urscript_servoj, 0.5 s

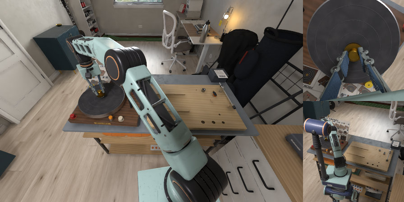R joints -29 54 15 49 -13 78 12, 568 379 150, 0 0 -100, -47 88 0, 27. Torso joints 356. Base. Camera -1 125 640, 66 -9 -74, -14 -99 0
servoj([-0.5016, 0.9352, 0.2672, 0.8591, -0.2187, 1.3662, 0.2162])
rq_move(205)
set_torso([0.356])
set_base([0.000, 0.000, 0.0000])

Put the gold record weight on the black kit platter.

servoj([-0.5000, 0.9396, 0.2653, 0.8861, -0.2193, 1.3339, 0.2192])
rq_move(224)
